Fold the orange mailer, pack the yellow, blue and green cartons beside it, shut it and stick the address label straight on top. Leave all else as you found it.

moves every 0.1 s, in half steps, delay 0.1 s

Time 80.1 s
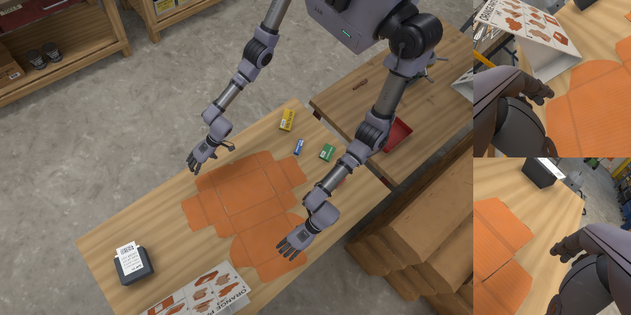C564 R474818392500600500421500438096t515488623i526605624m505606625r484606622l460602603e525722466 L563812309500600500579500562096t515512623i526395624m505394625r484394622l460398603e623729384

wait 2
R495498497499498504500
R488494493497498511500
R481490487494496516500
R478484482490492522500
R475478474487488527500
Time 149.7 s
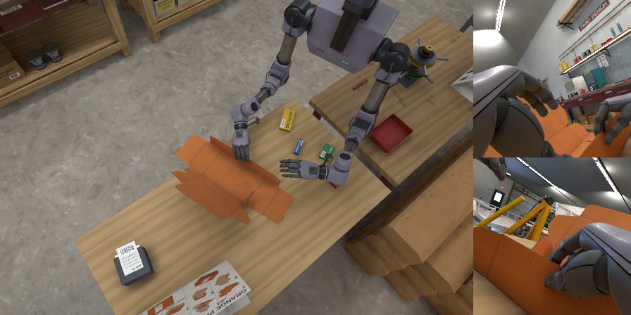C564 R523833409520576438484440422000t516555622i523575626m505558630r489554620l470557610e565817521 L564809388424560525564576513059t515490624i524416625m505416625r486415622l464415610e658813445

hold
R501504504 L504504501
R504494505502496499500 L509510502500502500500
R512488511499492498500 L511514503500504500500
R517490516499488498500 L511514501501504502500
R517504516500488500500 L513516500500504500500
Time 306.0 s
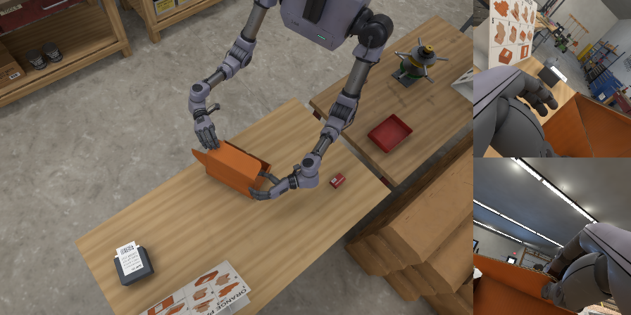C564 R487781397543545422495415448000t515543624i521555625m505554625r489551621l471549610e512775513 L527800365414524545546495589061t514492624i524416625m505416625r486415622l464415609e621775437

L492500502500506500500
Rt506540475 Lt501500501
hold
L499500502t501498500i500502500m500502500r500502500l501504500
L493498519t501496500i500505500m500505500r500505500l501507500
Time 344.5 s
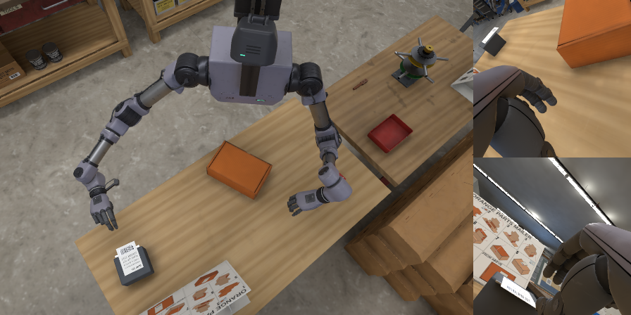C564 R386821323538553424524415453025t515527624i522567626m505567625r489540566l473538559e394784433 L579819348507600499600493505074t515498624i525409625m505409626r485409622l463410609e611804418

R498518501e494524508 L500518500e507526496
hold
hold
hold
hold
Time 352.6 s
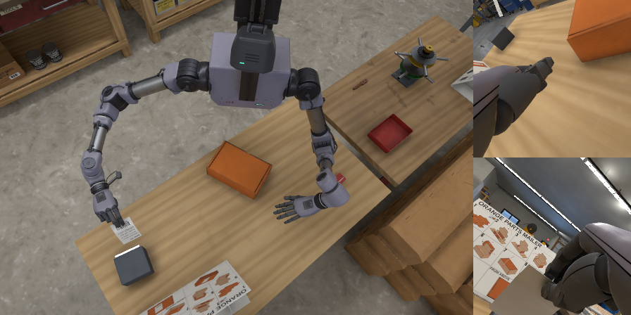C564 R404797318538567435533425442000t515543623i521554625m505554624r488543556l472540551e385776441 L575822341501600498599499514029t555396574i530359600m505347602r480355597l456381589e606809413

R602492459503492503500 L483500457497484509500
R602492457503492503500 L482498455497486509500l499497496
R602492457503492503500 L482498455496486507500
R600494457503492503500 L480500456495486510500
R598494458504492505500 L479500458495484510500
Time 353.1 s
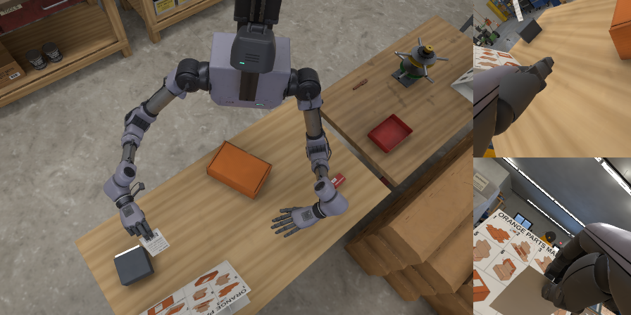C564 R430795308541569440539428443000t514543623i521554624m505554624r488543556l472540551e403796429 L570821329494600495596507527028t555396574i530359600m505347602r480356597l457382591e600809408

R601494459504492505500 L481498458497484509500
R599494460503492503500 L481498458497486509500
R601494459503492503500 L484500459496486507500
R601494459503492503500 L482500460496484507500
R601494459505490503500 L481500458497484509500
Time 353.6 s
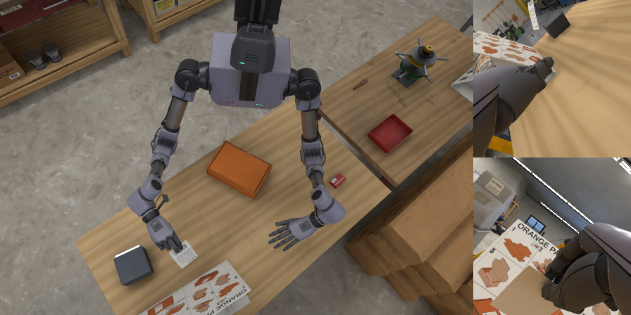C564 R458794297543572446546431444000t514543623i521554624m505554624r488543556l472540551e433807409 L565821318486599491590516540028t555396574i530359600m505347602r480356597l457382590e593809403

R598492458505490503500 L481498458495486510500
R602492457503492503500 L481500458495486510500
R602494459503492503500 L481500458497484509500
R602494459503492503500 L481500458497484509500
R595492461503492503500 L482500460496486507500
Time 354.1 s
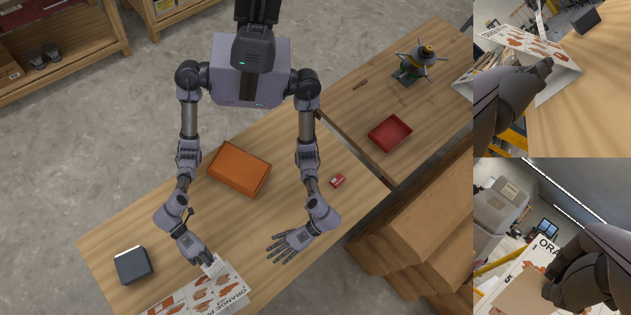C564 R486792285546575453553434446000t514543623i521554624m505554624r488543556l472540551e461802393 L559821306479597486582525552028t555396574i530359600m505347602r480356597l457382590e586808398

R558494478 L488498474497492505500l499497497
R519498494 Ll499496495
R499502502500500500500m500496499 Ll499497496
hold
hold
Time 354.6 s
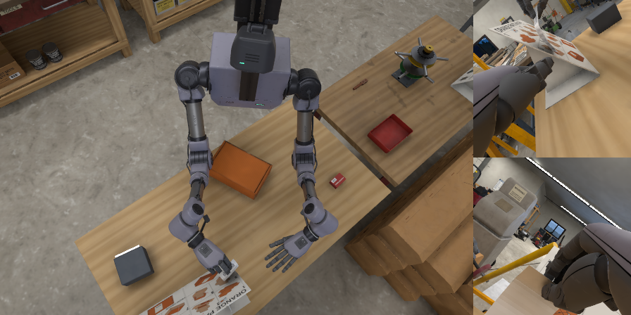C564 R499791280546577456556436447000t514543623i521554624m505554625r488543556l472540551e471797388 L556821300476596483577529557028t555396574i530359600m505347602r480356597l456380588e583807396

L502500499
hold
L502500501
hold
L502500499
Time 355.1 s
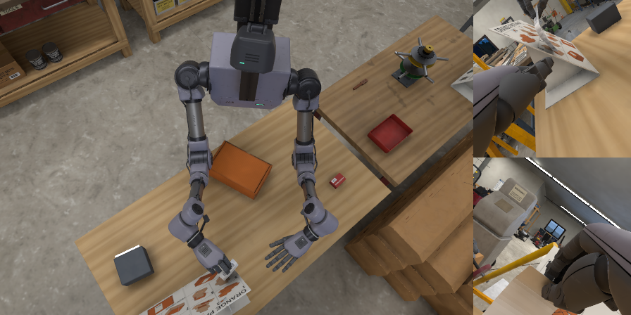C564 R499791280547577456556436447000t514543623i521554624m505554625r488543556l472540551e471797388 L557821300476596483577529557028t555396574i530359600m505347602r480356597l456380589e583808396

hold
hold
B499501499
B497505495
B493510489
B490515482
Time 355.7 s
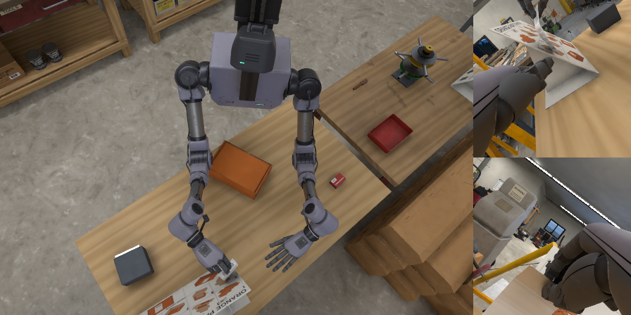C564 R498791281546577455555436447000t514543623i521554624m505554625r488543556l472540551e472797390 L557821300476596483577529556028t555396574i530359600m505347602r480356597l456380589e584807396

B487519477
B484524472
B480529466
B478533461
B475538457
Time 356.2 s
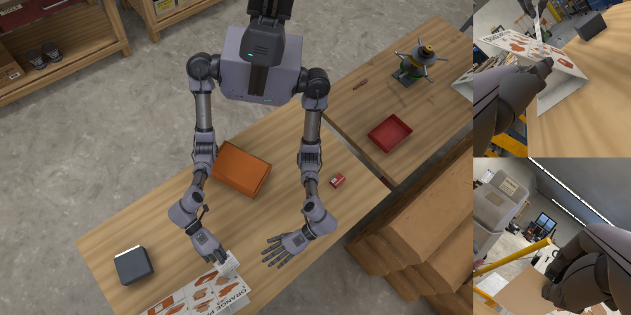C564 R494791292541576450549436441000t514543623i521554624m505554625r488543556l472540551e479797404 L554821304475596486583529548028t555396574i530359600m505347602r480356597l456380589e592807397

Rt502510497m500495498 B473542452
B472544449
B469548444
B467552440
B466555437
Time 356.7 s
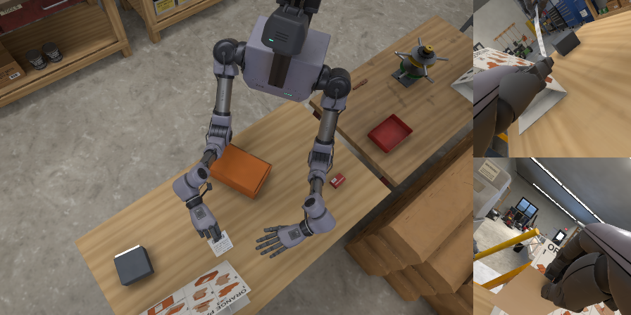C564 R489791310532576444538436434000t515543624i521554624m505554625r488543556l472540551e493797421 L550821312472596490590529532028t555396574i530359600m505347602r480356597l456380588e603807396

B465556436
B464558434
B463559432
B463561431
B462562429
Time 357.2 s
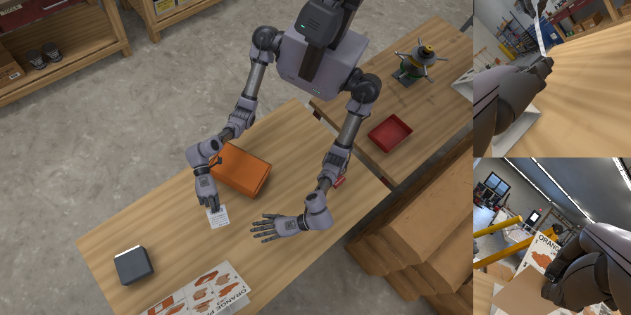C564 R488791340515576437518436426000t515543624i521554624m505554625r488543556l472540551e526797448 L547821325471596499595529506028t555396574i530359600m505347602r480356597l456380588e623807391

B462562429
B461563428
B462561430
B464559433
B465557435
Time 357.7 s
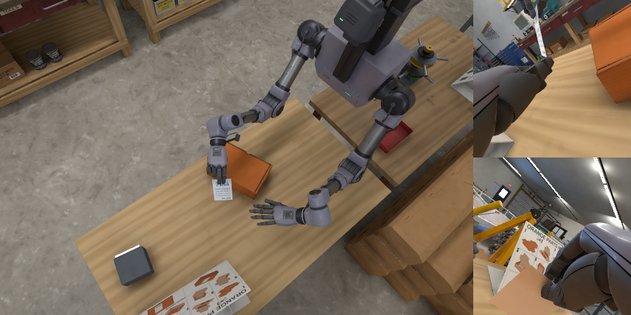C564 R495791369498576436498436424000t515543624i521554624m505554625r488543556l472540551e560797462 L549821338472596506594529480028t555396574i530359600m505347602r480356597l456380588e639807381

B466555437
B466553439
B467551441
B470547446
B472545448
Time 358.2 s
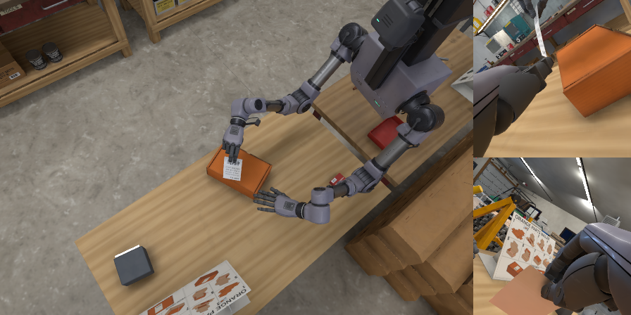C564 R508791391483576438480436426000t515543624i521554624m505554625r488543556l472540551e592797466 L552821349474596513587529459029t555396574i530359600m505347602r480356597l456380588e650807370

B474541452
Ll500501500 B476537457
B479532463
B481527468
Ll499496495 B484522473
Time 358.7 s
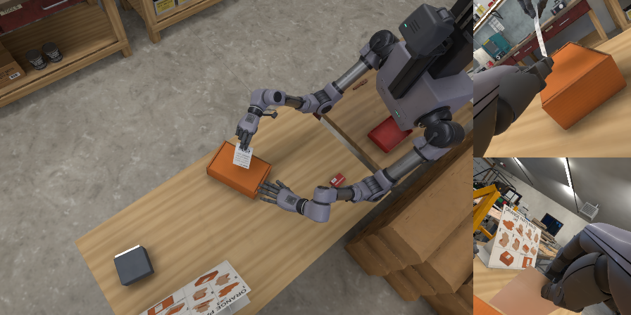C564 R519791404473576442468436431000t515543624i521554624m505554625r488543556l472540551e613797465 L556821355476596517578529445029t555396574i530359600m505347602r480356597l457382591e655807361

B488518478
B491513485
B494509490
hold
hold
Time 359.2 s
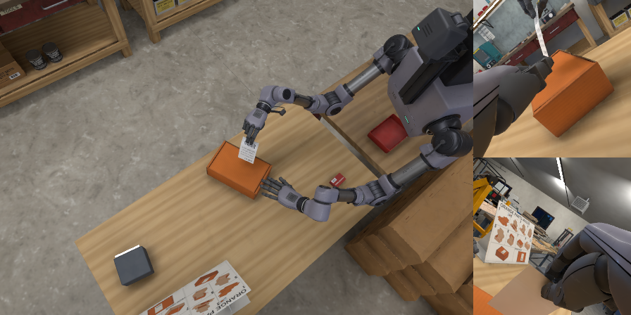C564 R524791409469576443463436433000t515543624i521554624m505554625r488543556l472540551e620797464 L558821358477596518575529440029t555396574i530358599m505347602r480356597l456380588e657807357

hold
R486526494496502501500 L492500507
R475552487491502505500 L484500515500502500500
R480554487491502505500 L480502518
R488548493495502504500 L480504516
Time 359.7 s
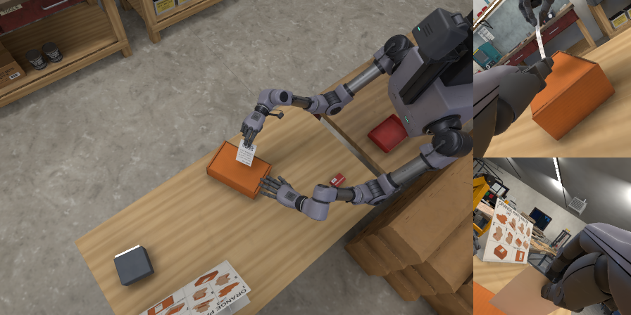C564 R521797407468574441464433435000t515543624i521554624m505554625r488543556l472540551e620797465 L556821359478596519574529440029t555396574i530358599m505347602r480356597l456380588e655807359

R496548493497502503500 L483508513
R498542494495500504500 L486508508
R499534496 L486508508l500501500
R498524499t502514495i500494499m500494497 L486508510
R500518500 L488510508
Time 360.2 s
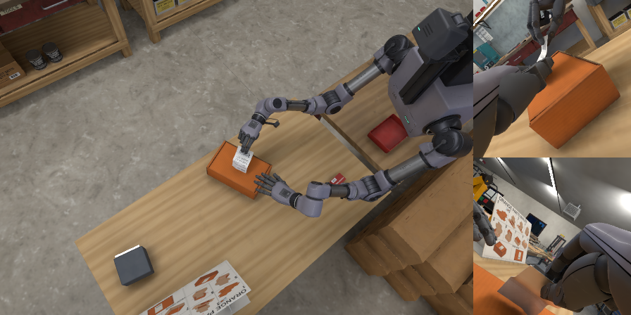C564 R519809405465571438466429438000t515542624i521553624m505553625r488543556l472540551e621798467 L551823363477596519574529440029t555396574i530358599m505347602r480356597l456381589e651805364

R500518500 L488510508l499496495
R500520500i499493497 L488512508
R500518500 L486510508
R500520500 L488510508
R500518500 L490510507
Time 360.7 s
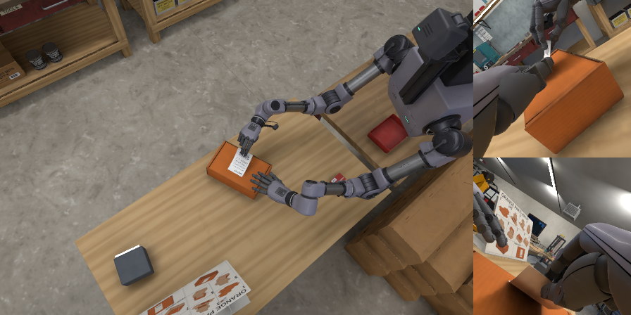C564 R519814405465571438466429438000t515543624i521554625m505553625r488543556l472540551e621798468 L547826366478596519574529440029t555396574i530358599m505347602r480356597l456380588e648804366

R500510500
hold
hold
R500500500 L500500500
hold
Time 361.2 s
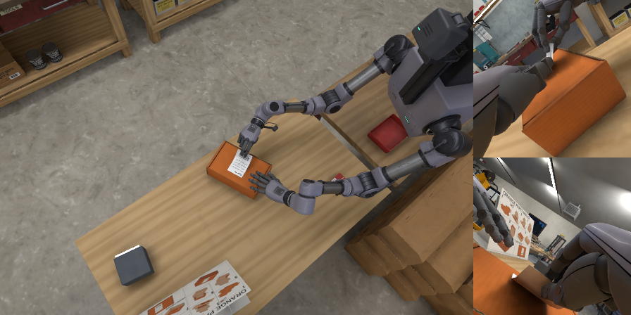C564 R519816405465571438466429438000t515543624i521554625m505553625r488543556l472540551e620798468 L546827366477596519574529440029t555396574i530358599m505347602r480356597l456380588e648804366

hold
L498500501i500498497
L499500502i500499498
Li500498497
hold
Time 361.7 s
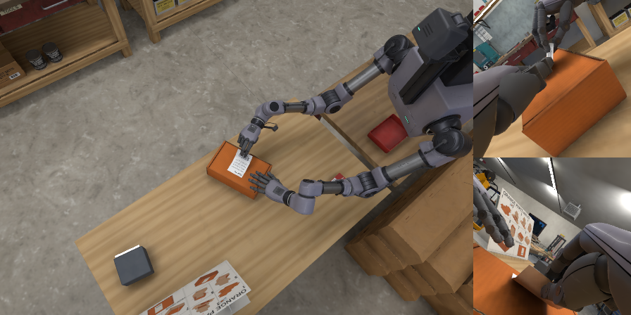C564 R519816405465571438466429438000t515543624i521554625m505553625r488543556l472540551e620798468 L546827366477596519574529440028t555396574i530359600m505347602r480356597l456380588e647804367

Li500497497
hold
R499502498 Li500498497
R500504494 Li500498497
R499504490 L490502507i500500499
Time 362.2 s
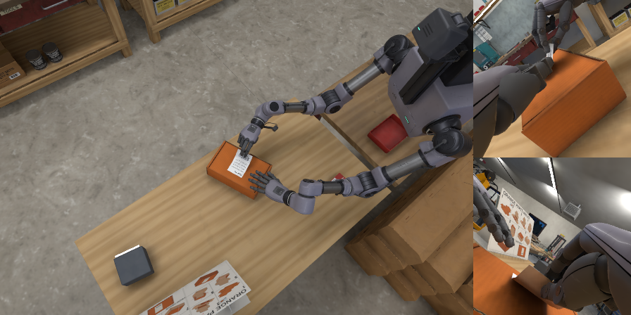C564 R519817405465571438466429438000t515543624i521554625m505553625r488543556l472540551e620798468 L546827367477596519574529440029t555396574i530357597m505347602r480356597l456380588e647804367

R497504490 L470508517
R498506494 L456512528i500501501
R499508496 L451512531
R500510500 L454514528l500501500
R500512500 L457516525
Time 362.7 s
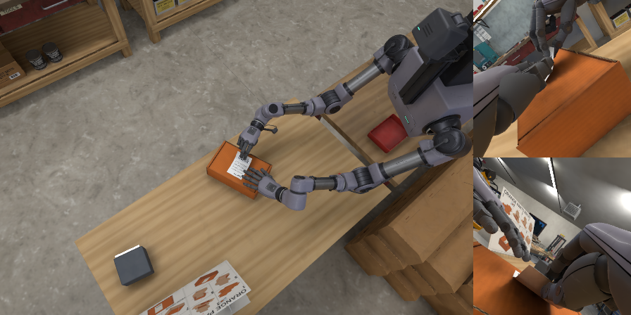C564 R518819403465571438466429438000t515543624i521554625m505553625r488543556l472540551e620797467 L536830373478596519574529440029t555396574i530357597m505347602r480356597l456380588e638797371

R500510500t501513495i499493497m500495498 L468518520
L483518511l499496495
L493520504
L498520501
L500520500
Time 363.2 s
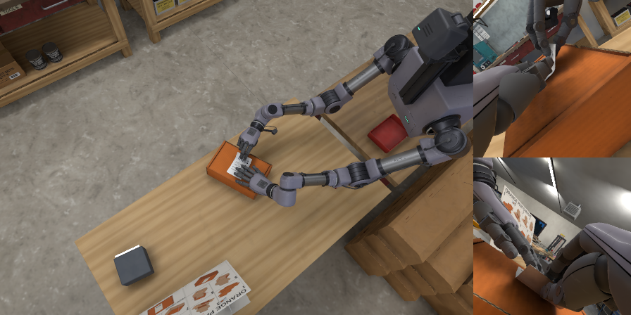C564 R518820403465571438466429438000t515543624i521554625m505553625r488543556l472540551e620797467 L530835376478596519574529440029t555396574i530357597m505347602r480356597l456381589e634793373

L502520499
L500516500
hold
L502508499
Li500502503m500502502
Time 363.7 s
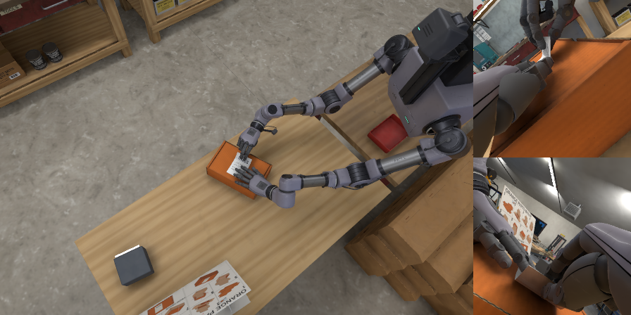C564 R518820403465571438466429438000t515542624i521553625m505553625r488543556l472540551e620797467 L530838376476595519574531440031t555396574i530355595m505345600r480355596l456380588e635794372

Lr500501502l499498496
Rt501507498i500496499m500498499 Li500503504m500503503l499497496
Rt500501500i500499500m500499500 Li500502503l499497495
Rt500499500i500501500m500501500 Lm500503504r500501501l500500499
Lm500503504r500501500
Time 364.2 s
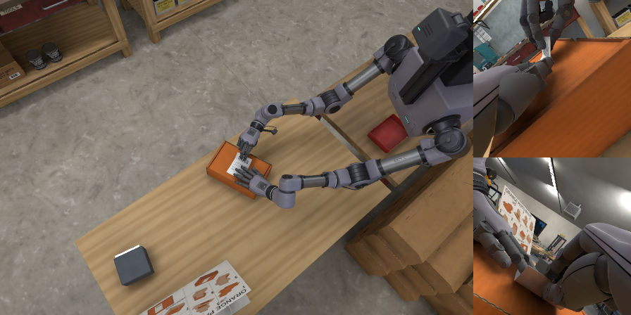C564 R518820403465571438466429438000t515541625i521554625m505554625r488543556l472540551e620797467 L530838376476595520574531440031t555396574i530355595m505346600r480354597l456379587e635794372

Rt500499500i500502500m500502500 Li500503503r500501500l500501500
Ri500502500m500502500 Lm500504504r500502502l500498498
Rt500495499i500505500m500505500 Li500503503m500504504r500502503l499498497
Rt500489499i501509500m500508500r500498504l500499504 Lm500504504r500501502l499497496
Rt500485498i501512500m500510500r500499505l501498505 Li500504503r500502502
